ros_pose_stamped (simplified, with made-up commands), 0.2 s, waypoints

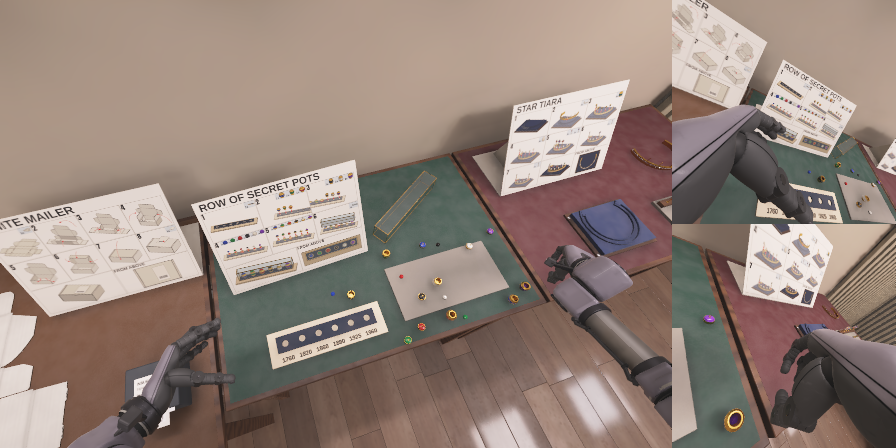R 343 -679 83, 0 0 -100, 61 -80 0, 11, tips 15 28 109, 23 65 110, 5 43 74, -11 40 66, -27 38 59. L 369 170 237, 9 -90 -43, -95 -20 22, 96, tips 15 12 123, 26 -105 124, 5 -106 125, -16 -106 122, -40 -102 103. Base. Head -17 60. Camera 223 -20 877, 47 -15 -87, -30 -96 0
right_pose: {position: {x: 0.3433, y: -0.6795, z: 0.0828}, orientation: {x: 0.948, y: 0.320, z: -0.002, w: 0.001}}
right_gripper: {position: 0.0115}
right_thumb: {thumb_x: 0.0153, thumb_y: 0.0276, thumb_z: 0.1086}
right_index: {index_x: 0.0225, index_y: 0.0650, index_z: 0.1101}
right_middle: {middle_x: 0.0050, middle_y: 0.0432, middle_z: 0.0738}
right_ring: {ring_x: -0.0113, ring_y: 0.0403, ring_z: 0.0658}
right_little: {little_x: -0.0270, little_y: 0.0376, little_z: 0.0594}
left_pose: {position: {x: 0.3686, y: 0.1702, z: 0.2366}, orientation: {x: 0.692, y: -0.487, z: 0.346, w: 0.405}}
left_gripper: {position: 0.0960}
left_thumb: {thumb_x: 0.0151, thumb_y: 0.0120, thumb_z: 0.1231}
left_index: {index_x: 0.0259, index_y: -0.1054, index_z: 0.1244}
left_middle: {middle_x: 0.0050, middle_y: -0.1062, middle_z: 0.1253}
left_ring: {ring_x: -0.0161, ring_y: -0.1063, ring_z: 0.1217}
left_little: {little_x: -0.0397, little_y: -0.1020, little_z: 0.1032}
base: {forward: 0.0000, left: 0.0000, turn_left: 0.000}
head: {pan: -0.300, tilt: 1.050}

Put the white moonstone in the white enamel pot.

right_pose: {position: {x: 0.3441, y: -0.6703, z: 0.0808}, orientation: {x: 0.948, y: 0.320, z: -0.002, w: 0.001}}
right_thumb: {thumb_x: 0.0153, thumb_y: 0.0269, thumb_z: 0.1086}
right_index: {index_x: 0.0227, index_y: 0.0651, index_z: 0.1101}
right_middle: {middle_x: 0.0050, middle_y: 0.0435, middle_z: 0.0735}
right_ring: {ring_x: -0.0115, ring_y: 0.0405, ring_z: 0.0656}
right_little: {little_x: -0.0271, little_y: 0.0376, little_z: 0.0595}
left_pose: {position: {x: 0.3686, y: 0.1702, z: 0.2366}, orientation: {x: 0.693, y: -0.487, z: 0.345, w: 0.404}}
left_thumb: {thumb_x: 0.0150, thumb_y: 0.0119, thumb_z: 0.1231}
base: {forward: 0.0000, left: -0.0001, turn_left: 0.000}
